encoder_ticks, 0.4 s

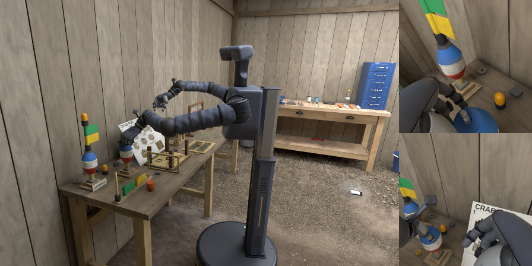R joints 99 65 -90 119 -103 47 -100, 539 -154 1134, 6 64 -77, 100 -9 0, 22, tips 15 21 125, 15 73 126, 6 44 74, -10 40 66, -22 39 60. L joints 75 9 -82 69 32 -87 119, 695 33 947, 28 -21 -94, -62 -79 -1, 38, tips 16 -10 124, 16 -81 125, 6 -45 62, -10 -43 56, -22 -42 51. Torso joints 716. Base. Camera 168 1302 1428, 7 -95 -29, -100 -8 2
3178,2792,1022,3399,878,2578,912,22,15,21,125,15,73,126,6,44,74,-10,40,66,-22,39,60,2897,2149,1114,2830,2412,1059,3400,38,16,-10,124,16,-81,125,6,-45,62,-10,-43,56,-22,-42,51,716,0,0,2048

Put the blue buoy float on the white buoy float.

3179,2792,1022,3399,878,2578,912,22,15,21,125,15,73,126,6,44,74,-10,40,66,-21,39,60,2930,2179,1121,2893,2442,1014,3401,51,15,-2,124,15,-90,125,6,-46,70,-10,-41,62,-22,-40,55,716,0,0,2048
